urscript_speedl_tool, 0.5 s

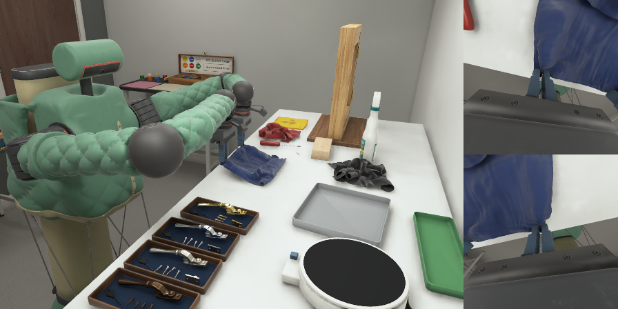R -30 499 1161, -1 100 1, -41 0 -91, 7. L 39 500 1319, -2 100 0, -34 0 -94, 6. Base. Camera 558, 0 39 92, 100 0 0

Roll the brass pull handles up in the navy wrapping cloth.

speedl(in_tool([0.059, 0.003, -0.090, -0.01, -0.14, -0.02]), a=5) # right
rq_move(243) # right
speedl(in_tool([0.058, 0.000, -0.088, 0.00, -0.14, 0.08]), a=5) # left
rq_move(241) # left
set_base([0.000, 0.000, 0.000])
